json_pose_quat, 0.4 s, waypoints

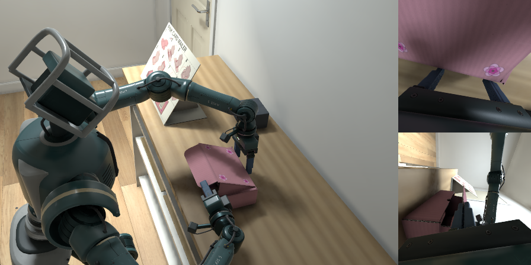R 413 -95 116, 0 100 0, -36 0 93, 2. L 598 23 61, 0 -9 -100, 1 100 -9, 90. Base. Camera 95 -878 989, 27 74 -62, 95 -32 4
{"right": {"position": [0.413, -0.095, 0.116], "rotation": [0.129, -0.131, 0.694, 0.696], "gripper": 0.002}, "left": {"position": [0.598, 0.023, 0.061], "rotation": [0.001, -0.007, -0.999, 0.046], "gripper": 0.090}, "base": [0.000, 0.000, 0.000]}

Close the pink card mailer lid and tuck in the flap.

{"right": {"position": [0.443, -0.094, 0.134], "rotation": [0.294, -0.290, 0.642, 0.646], "gripper": 0.000}, "left": {"rotation": [0.001, -0.003, -0.999, 0.046]}}
